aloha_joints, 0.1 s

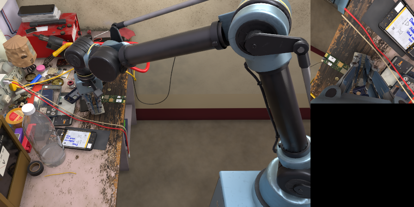R joints -68 29 119 -1 90 49, 536 674 786, 0 0 -100, -33 95 0, 12. Camera -159 439 1588, 66 1 -75, 0 -100 -1
[-1.180, 0.502, 2.069, -0.013, 1.564, 0.849, 0.10]

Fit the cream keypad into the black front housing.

[-1.180, 0.504, 2.073, -0.013, 1.565, 0.849, 0.10]
